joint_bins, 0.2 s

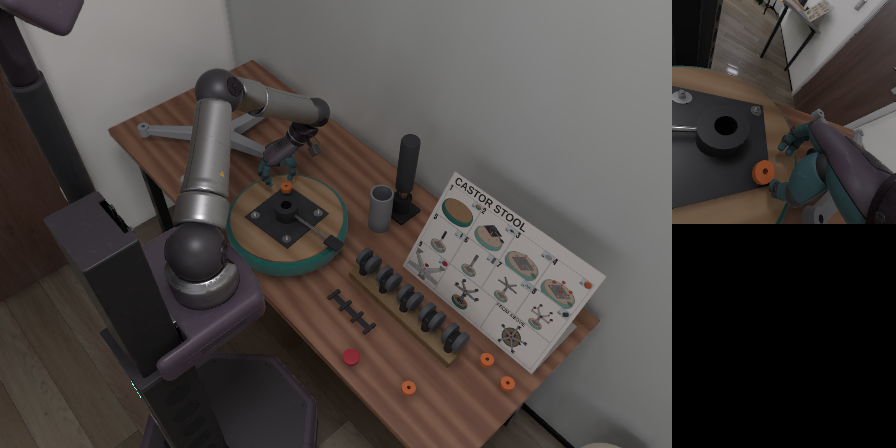R joints -45 69 -34 70 -121 -86 23, 464 285 108, 0 0 -100, -89 45 0, 43, tips 14 18 124, 24 76 125, 6 76 125, -10 40 66, -22 39 59. Torso joints 671. Base. Camera -192 -673 1307, 43 47 -77, 74 -67 1

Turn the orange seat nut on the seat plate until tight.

132 133 128 127 129 130 123 115 128 128 128 128 128 128 128 128 128 128 128 128 128 128 128 128 128 128 128
